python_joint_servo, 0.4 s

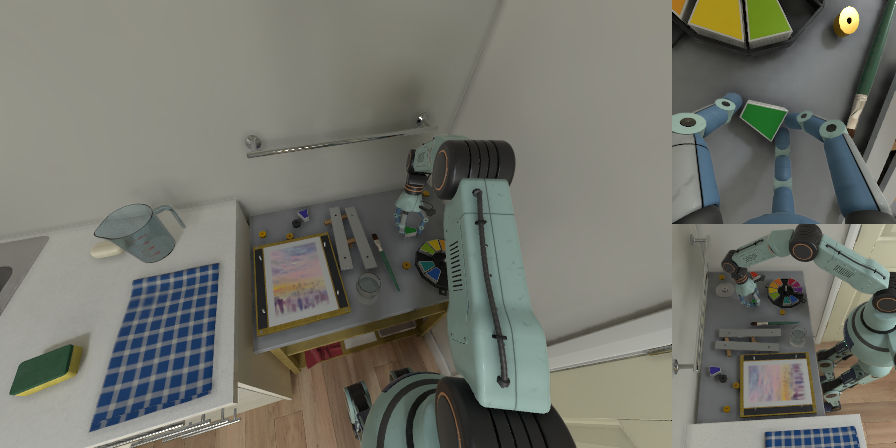R joints 20 54 68 5 72 -98, 492 -179 22, -33 15 -93, 26 96 6, 39, tips 0 -61 147, 10 4 145, -10 4 145. Torso joints 275. Base. Camera 47 191 700, 61 -16 -78, -25 -97 0
arm.servo_j([0.347, 0.940, 1.191, 0.079, 1.251, -1.705])
arm.gripper.move(0.039)
arm.move_thumb(0.000, -0.061, 0.147)
arm.move_index(0.010, 0.004, 0.145)
arm.move_middle(-0.010, 0.004, 0.145)
torso.move(0.275)
base.move(0.000, 0.000, 0.000)

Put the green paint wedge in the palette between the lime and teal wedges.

arm.servo_j([0.336, 0.744, 1.551, 0.069, 0.789, -1.672])
arm.gripper.move(0.038)
arm.move_thumb(0.000, -0.060, 0.147)
arm.move_index(0.010, 0.003, 0.145)
arm.move_middle(-0.010, 0.003, 0.145)
